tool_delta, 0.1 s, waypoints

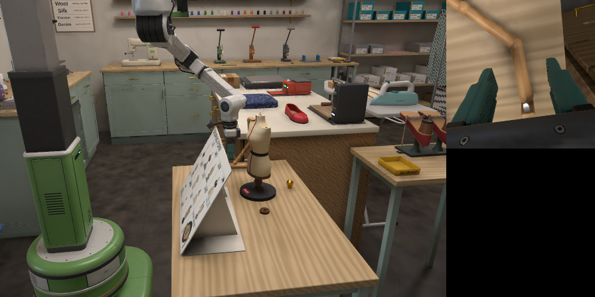R 26 577 1470, 0 100 0, -8 0 100, 58. Base. Camera 654, 0 35 94, 100 1 0

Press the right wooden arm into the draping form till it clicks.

R488498531500500501480 B500500500
